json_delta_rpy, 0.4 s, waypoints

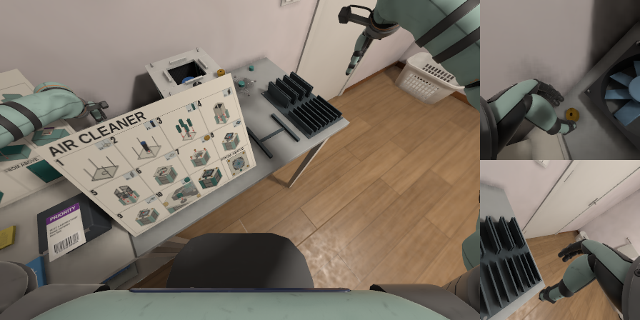R 620 -321 237, -4 0 -100, 84 -54 -3, 69, tips 12 -2 104, 18 80 105, 3 80 105. L 586 518 35, 0 0 -100, -84 -55 0, 41, tips 13 -13 104, 18 -66 105, 4 -66 105. Base. Head 0 52. Camera 149 1 516, 49 0 -87, 0 -100 0

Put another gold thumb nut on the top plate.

{"right": {"position": {"x": 0.1, "y": -0.1, "z": -0.3}, "thumb": {"thumb_x": 0.1, "thumb_y": -0.5, "thumb_z": 0.2}, "index": {"index_x": 0.0, "index_y": 0.7, "index_z": 0.0}, "middle": {"middle_x": 0.0, "middle_y": 0.7, "middle_z": 0.0}}, "left": {"position": {"x": -0.7, "y": -2.3, "z": -24.3}, "thumb": {"thumb_x": 0.0, "thumb_y": -0.1, "thumb_z": 0.0}, "index": {"index_x": 0.2, "index_y": -0.5, "index_z": 0.0}}, "head": {"pan": 0.0, "tilt": -0.1}}
